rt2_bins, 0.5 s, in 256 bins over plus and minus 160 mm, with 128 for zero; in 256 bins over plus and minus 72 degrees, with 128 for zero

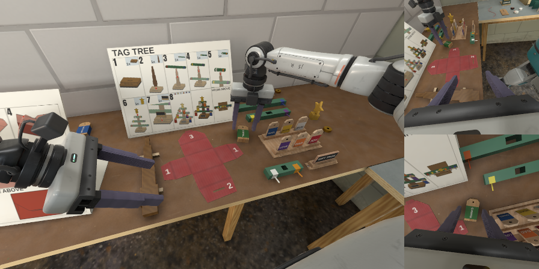R 545 -364 826, 1 0 -100, -50 -87 0, 62. L 376 -4 919, 0 -73 -68, -100 0 0, 86. Base. Camera 147 -31 1246, 68 -27 -68, -38 -93 0

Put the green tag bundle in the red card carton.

0 126 127 107 128 129 127 131 128 128 128 128 128 128 84 128 128 128
